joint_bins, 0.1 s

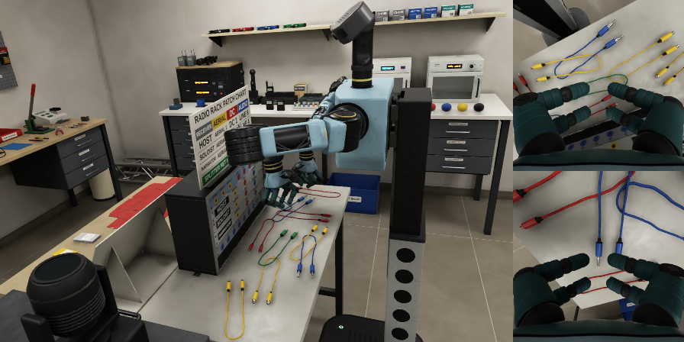R joints 80 68 -121 130 59 -63 92, 304 -241 882, 0 0 -100, 93 -37 0, 20, tips 19 -18 109, 19 18 109, -19 18 109, -19 -18 109. L joints 97 47 -115 133 -90 78 150, 284 149 989, -18 8 -98, 40 92 0, 20, tips 19 18 109, 19 -18 109, -19 -18 109, -19 18 109. Torso joints 803. Base. Camera -99 1231 1607, 37 -85 -38, -93 -36 -8

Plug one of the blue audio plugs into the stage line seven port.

127 129 128 127 128 129 127 44 128 128 128 128 128 128 128 128 128 128 128 128 128 128 128 128 128 128 128 46 128 128 128 128 128 128 128 128 128 128 128 128 128 128 128 128
